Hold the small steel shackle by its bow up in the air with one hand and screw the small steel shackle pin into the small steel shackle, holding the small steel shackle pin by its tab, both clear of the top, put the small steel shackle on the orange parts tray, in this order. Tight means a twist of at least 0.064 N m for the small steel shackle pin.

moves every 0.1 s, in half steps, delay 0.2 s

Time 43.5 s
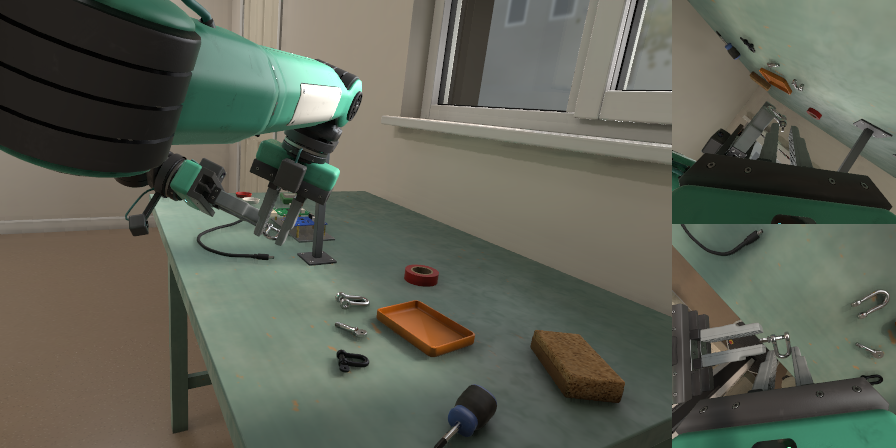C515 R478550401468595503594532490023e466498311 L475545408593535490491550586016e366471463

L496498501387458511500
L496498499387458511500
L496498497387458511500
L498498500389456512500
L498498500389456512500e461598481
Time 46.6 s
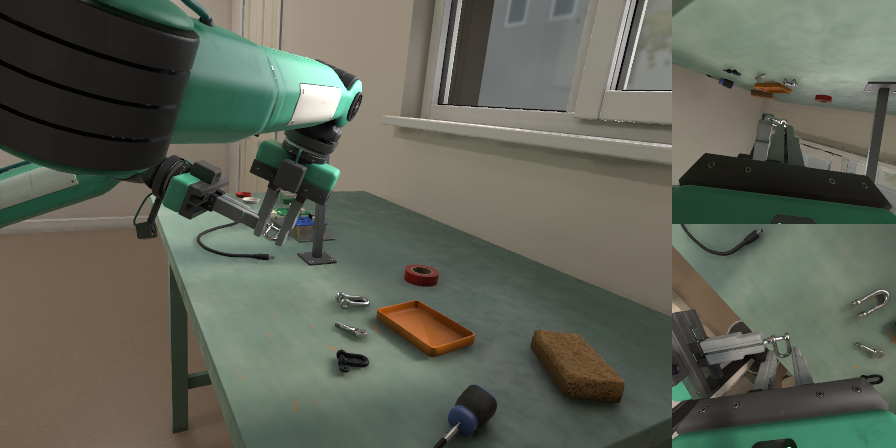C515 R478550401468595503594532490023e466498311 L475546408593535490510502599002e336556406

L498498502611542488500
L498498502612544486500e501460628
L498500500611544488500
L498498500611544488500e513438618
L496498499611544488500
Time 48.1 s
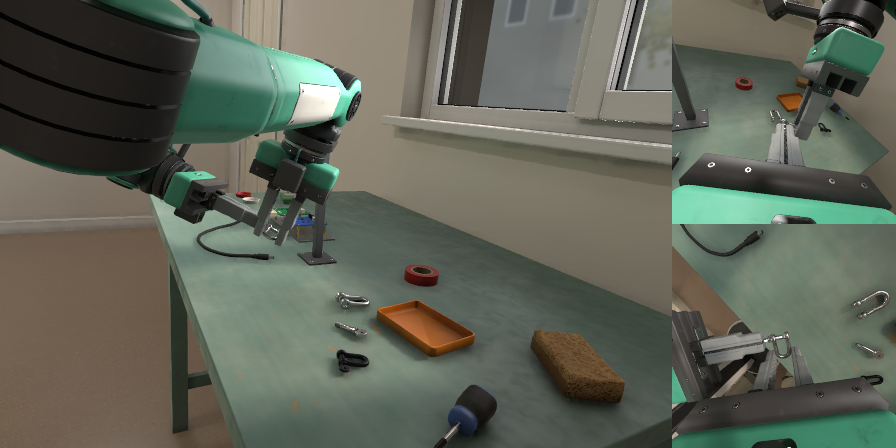C515 R478550402468595504594532489023e466498311 L475546408593535489485507401002e349506467

L500496502612540486500
L499496504612542486500e551400486
L501494504612540486500
L501494504614540487500e555394465
L501494504614540487500e542422467
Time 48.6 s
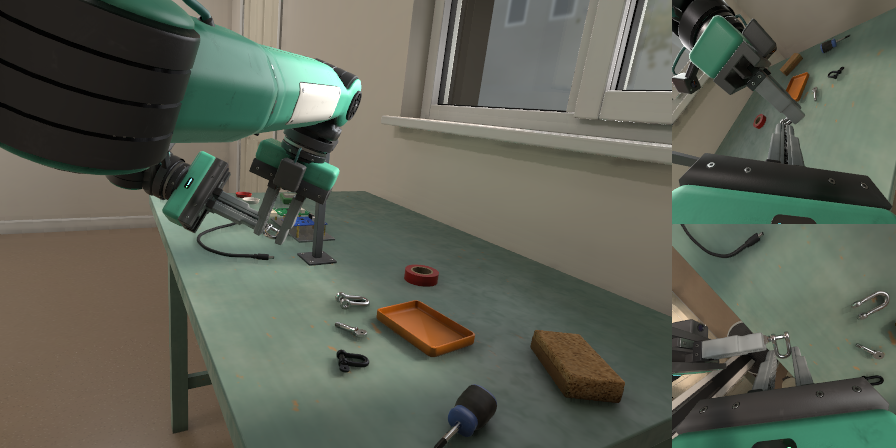C515 R478550402468595504594532489023e466498311 L475546408593535488463587467002e361480466

L501494504614540487500e522460479
L499494504614540487500e510486489
L499494504614540485500e503500496
L500496502606536485514e498510502
L502494502566522491500e500512500
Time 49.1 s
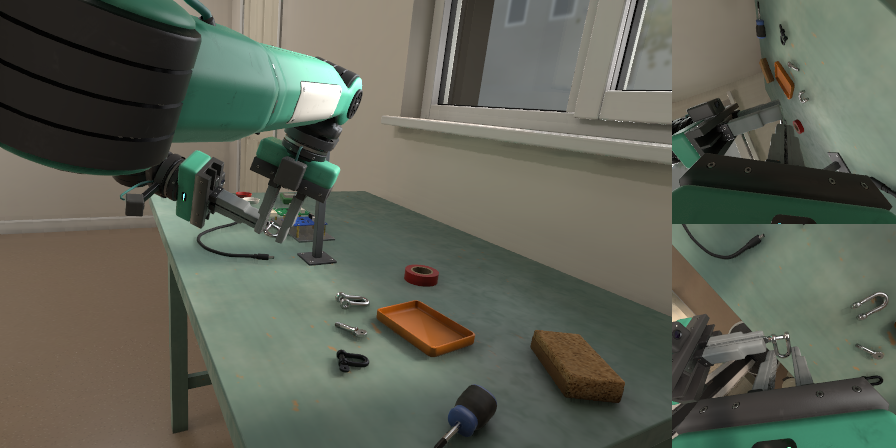C515 R478549402468595505594532490023e466498311 L475546408593536488482570570002e367468461

L499498496525508498500
hold
L497498495492498501500
L496498497453482504500
L496500499411466509500
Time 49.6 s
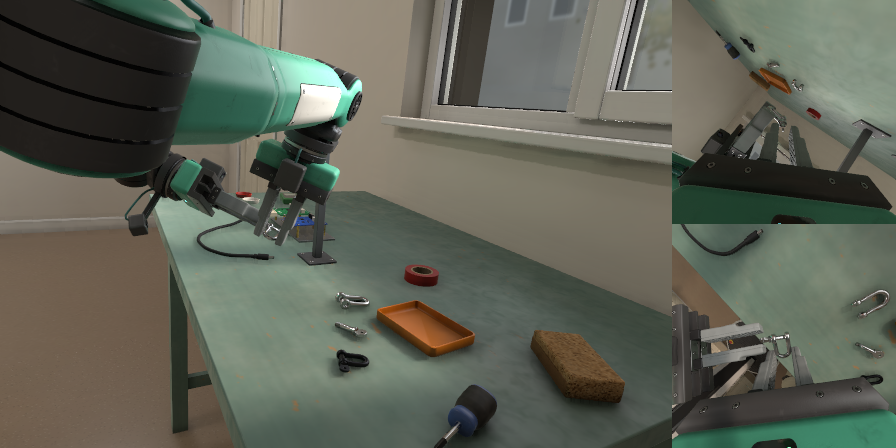C515 R478550401468595503594532490023e466498311 L475546408593536490492548588016e367469462

L496500501390458512500
L496498501387458511500e452604520
L496498499387458509500
L498498500387456509500
L498500500389456512500
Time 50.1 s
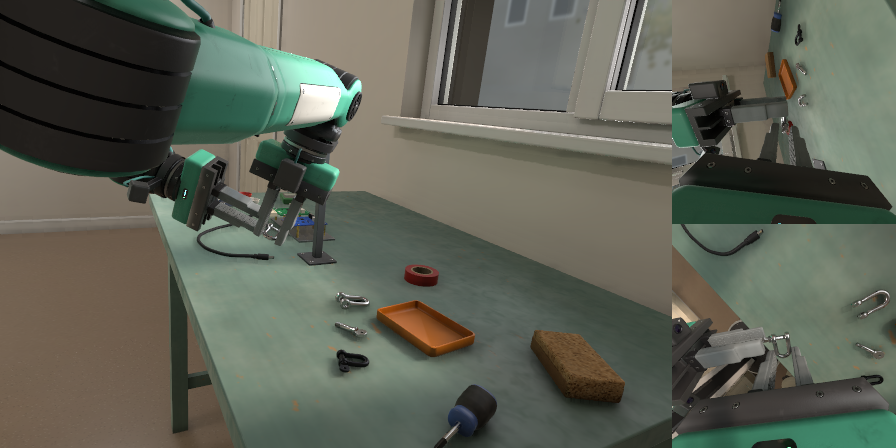C515 R478550402468595503594532490023e466498311 L475545408593535489465593508016e355493468

L496498499389458512500e461596479
L496498497389458512500
L496498499389458512500
L498500500389458510500
L498498498387456509500e469590442
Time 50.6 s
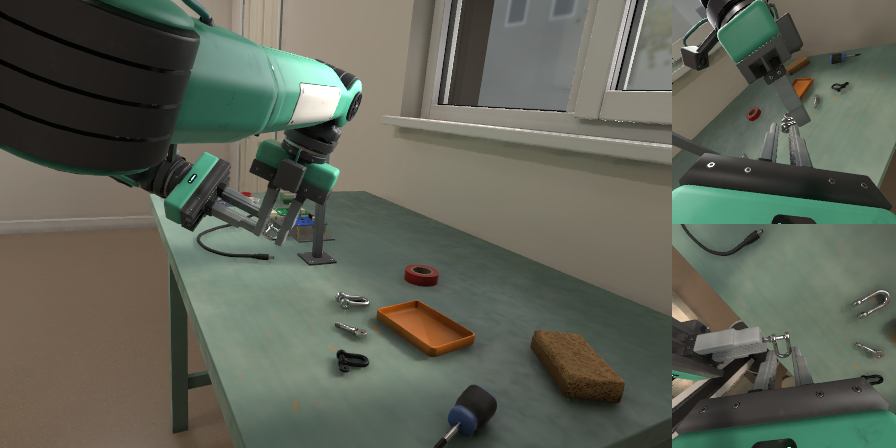C515 R478550402468595503594532490023e466498311 L475546408593536489473544415016e344519462

L498498498387456511500
L496496497389456512500
L496498497387456511500
L498498498389458512500
L498498498389458512500e491560399
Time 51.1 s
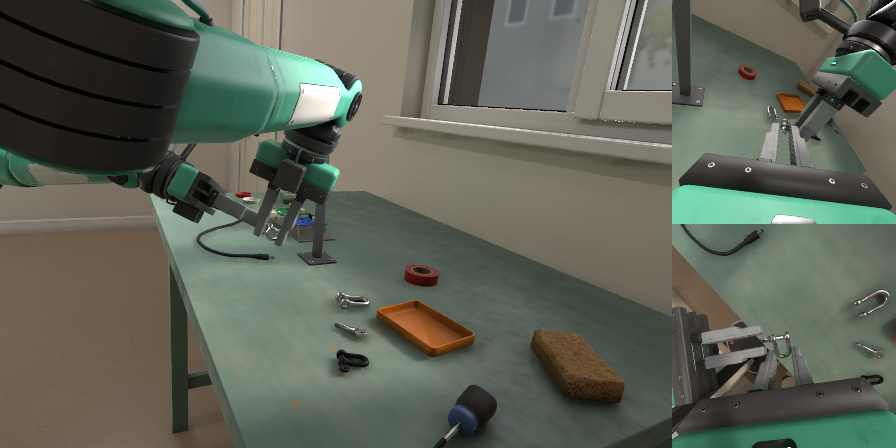C515 R478550401468595503594532490023e466498311 L475545408593535490512445417016e337542444

L498498498389456512500
L496498497389456512500
L496498497389456512500e507534375
L498498500389456512500e508518402
L498498500386456513500e510506443
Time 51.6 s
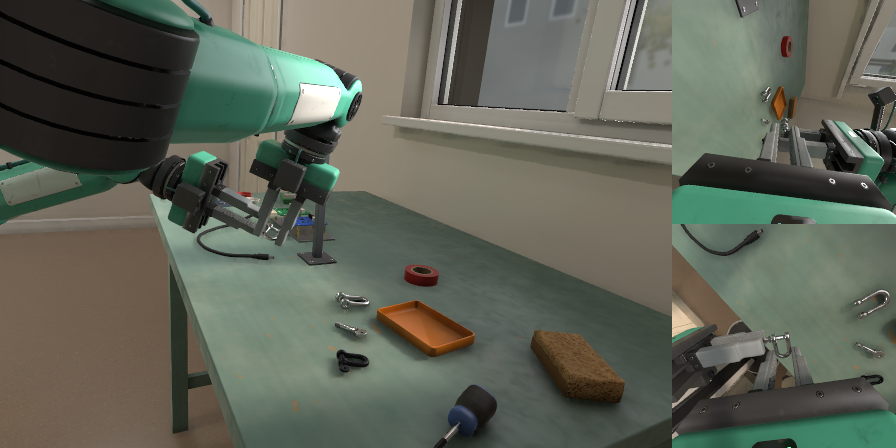C515 R478550401468595503594532490023e466498311 L475546408593535489536408512016e335555414

L498496502389456512500e505500483
L498496502389456512500e504498503
L498496500389456512500e504498501
L496496497394460513484e504498501
L496496497432474507500e503498505
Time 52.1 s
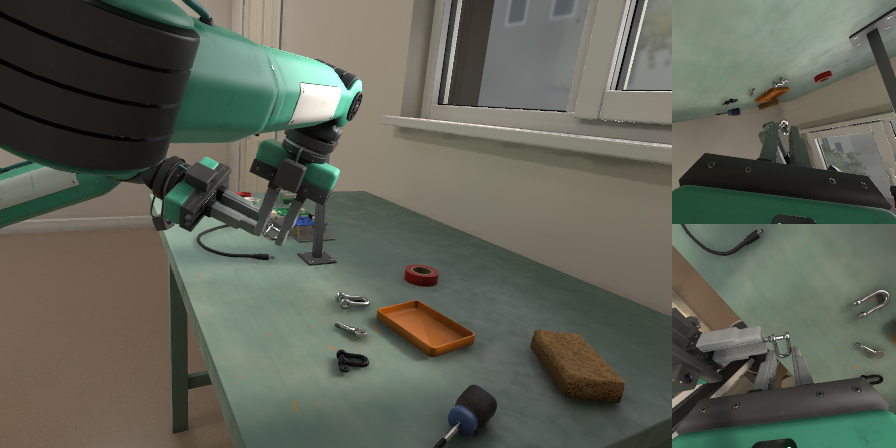C515 R478550401468595503594532490023e466498311 L475546409593535490521472594016e336556406

L498496500473490502500
hold
L498498500500500500500
hold
hold
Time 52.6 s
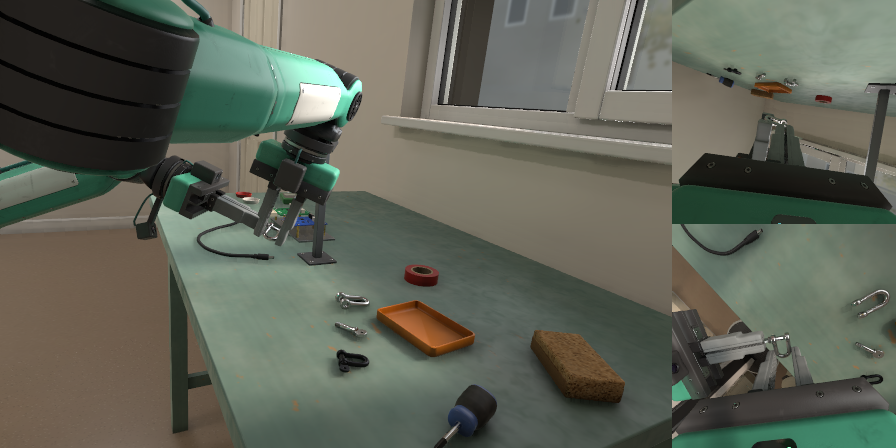C515 R478550401468595503594532490023e466498311 L475546409593535490510503599002e336556406

L498498500548518494500e502498512
L498496500593536489500e501494545
L498496500611544488500
L498496500612544486500
L498500502612544486500e503454626
L496500499611544488500
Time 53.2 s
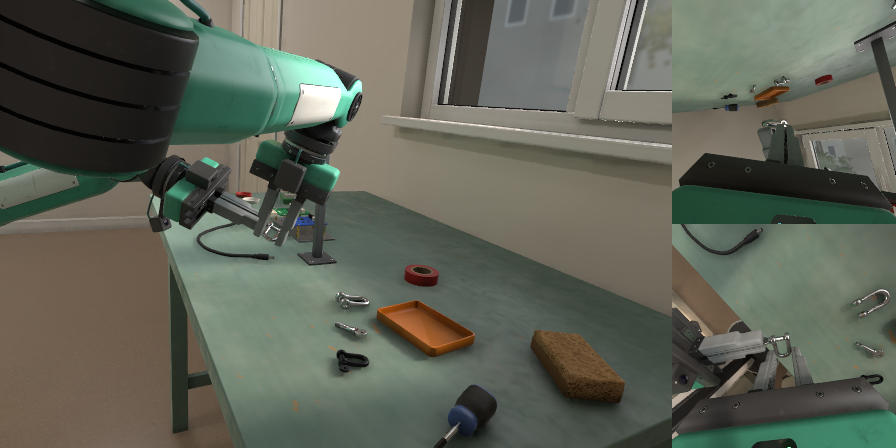C515 R478550401468595503594532490023e466498311 L475545408593535490530443576002e335553422

L496500499613544489500e515434614
L496500499613542489500
L498500502613544489500e525420593
L498498502613544489500
L498498502611542488500e532408572
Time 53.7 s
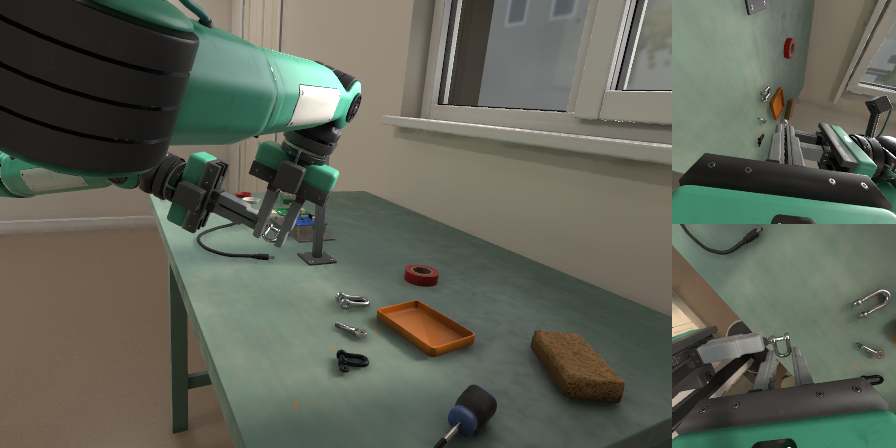C515 R478550401468595503594532490023e466498311 L475545408593535490532408476002e338537449

L498498502613542489500
L498498502611542488500
L498498502611542488500
L500496502613542489500e543398532
L500496502613542489500
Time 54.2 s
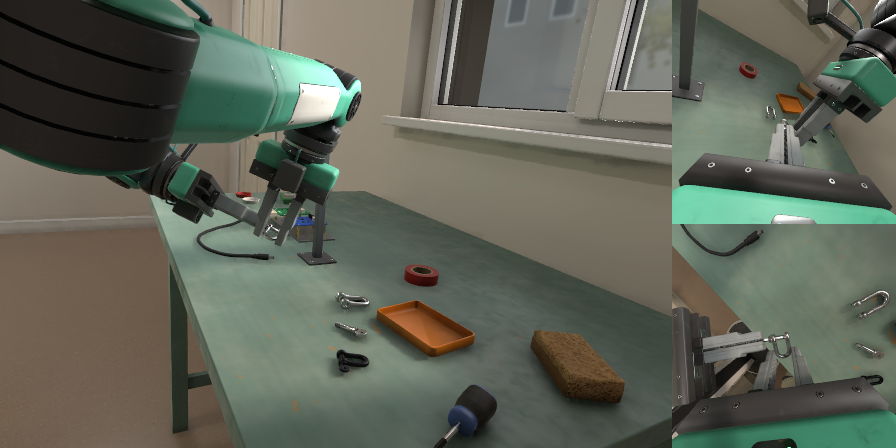C515 R478550402468595504594532490023e466498311 L475546408593535489498476403002e346514464

L500496502614542487500e549396512
L500496502614542487500
L500494502614540487500
L502494502614540487500e552394480
L502494502614540487500
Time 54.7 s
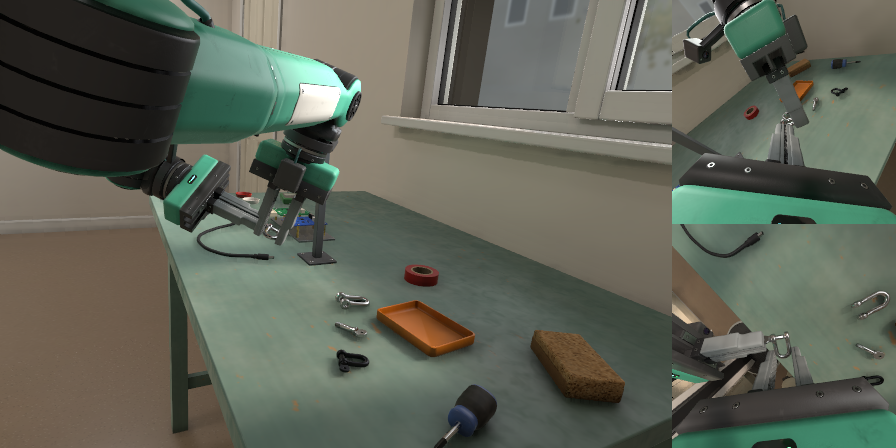C515 R478550402468595504594532489023e466498311 L475546408593535489466571439002e358487468

L501492504614542487500
L501494504614540487500e531442471
L501494504614540487500e510484489
L499496504614540487500e498508502
L499496504606538487514e505504495
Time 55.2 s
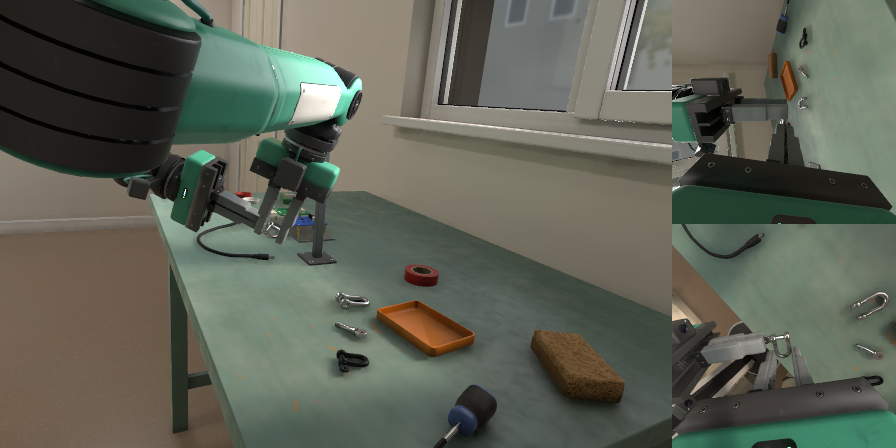C515 R478549402468595505594532490023e466497311 L475546408593536489473586544002e367468461

L500494502566522491500
L500496500525508494500
hold
L500494502
hold
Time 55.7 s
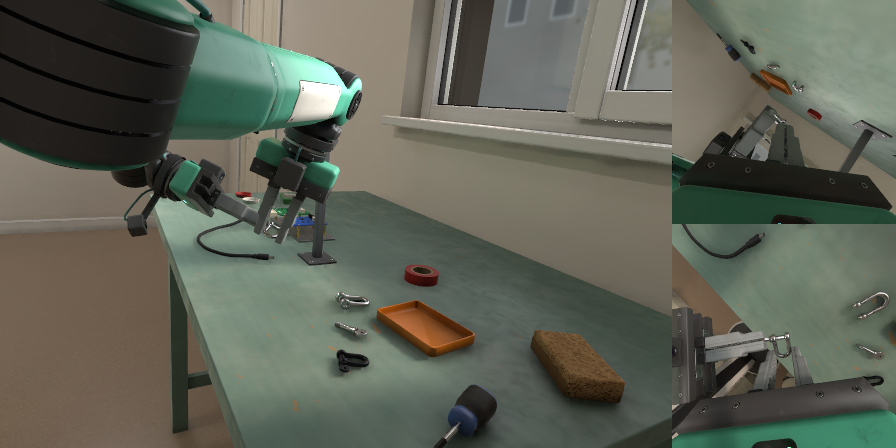C515 R478550402468595505594532489023e465497311 L475546408593535488494544589002e368467461

hold
hold
L497498495492496501500
L496498497452482506500
L496498497411466509500
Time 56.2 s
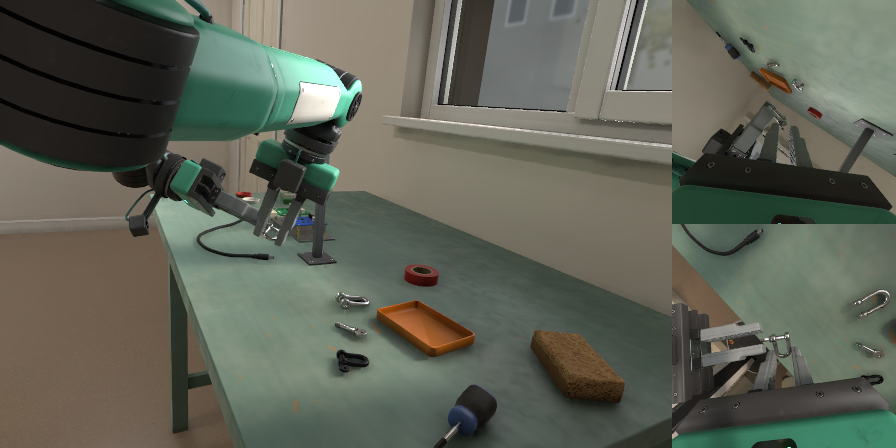C515 R478550401468595503594532490023e465497311 L475546409593535489493545589016e367468461

L496500501390458512500
L496500501387458511500
L498498502389458510500
L496498499389458512500e457600503
L496498497387458511500
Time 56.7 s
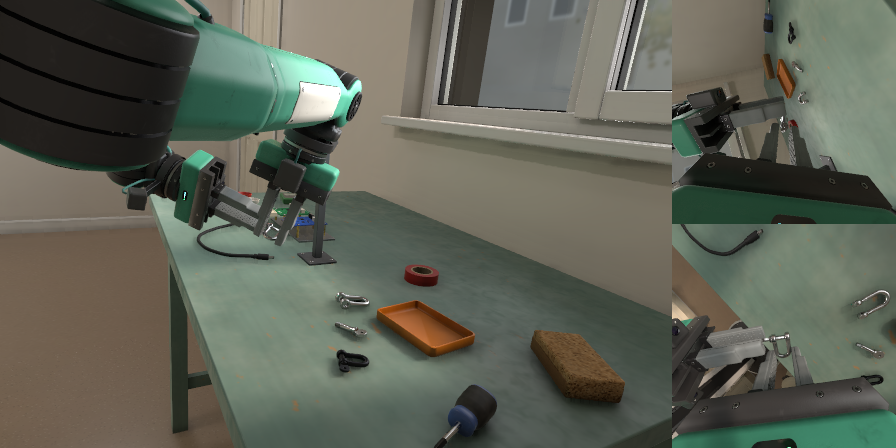C515 R478550402468595503594532490023e465497311 L475546408593536489467592520016e355493468

L498498498389458512500
L498498500389458512500
L496498499389456512500e464596463
L496500499387456511500
L498498498395460509484
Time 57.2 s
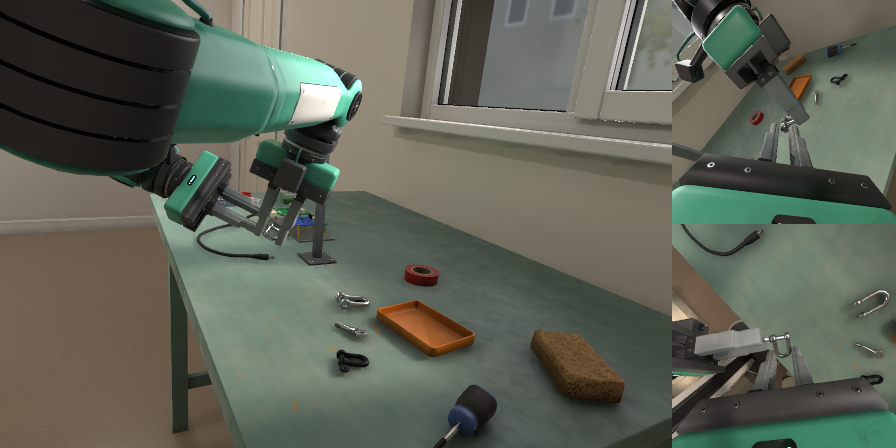C515 R478550402468595503594532490023e466498311 L475545408593536489470554422016e345518463

L498498500434474505500
hold
L498498502498498500500
hold
hold
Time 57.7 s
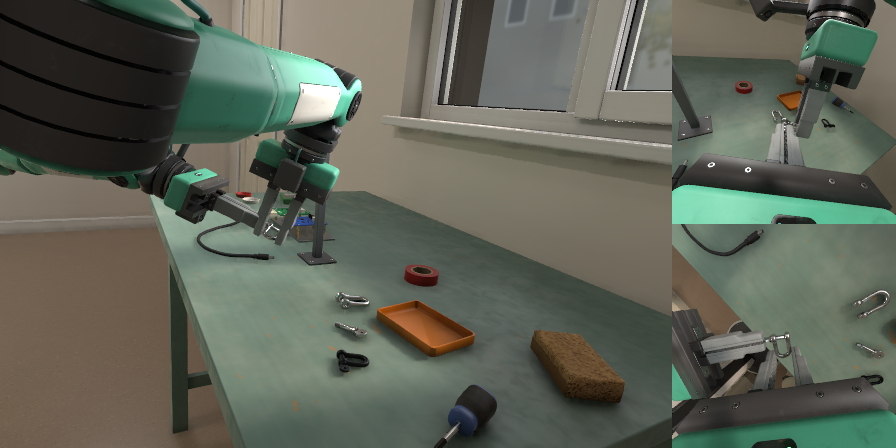C515 R478550402468595504594532490023e466498311 L475546408593535489490496401002e340531455

hold
L498496500539514496500e514462525
L498496500577528491500
L498496502591536489500
L498498502593536491500
L498496502591534491500e535418532
